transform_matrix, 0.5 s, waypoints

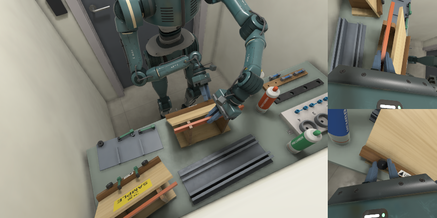R 418 12 72, 81 -5 -58, 36 -74 57, 27. L 578 -84 194, -4 -58 -81, -100 6 1, 9. Base. Camera 839 -321 842, -51 12 -86, 38 92 -10
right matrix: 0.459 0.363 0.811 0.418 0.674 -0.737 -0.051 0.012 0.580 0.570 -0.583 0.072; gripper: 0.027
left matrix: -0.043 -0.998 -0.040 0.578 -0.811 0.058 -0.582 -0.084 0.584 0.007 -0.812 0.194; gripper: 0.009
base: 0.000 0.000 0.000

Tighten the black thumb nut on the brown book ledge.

right matrix: 0.550 -0.226 0.804 0.418 -0.322 -0.946 -0.046 0.011 0.771 -0.233 -0.593 0.072; gripper: 0.000
left matrix: -0.042 -0.998 -0.039 0.579 -0.811 0.057 -0.582 -0.084 0.583 0.007 -0.812 0.193; gripper: 0.000
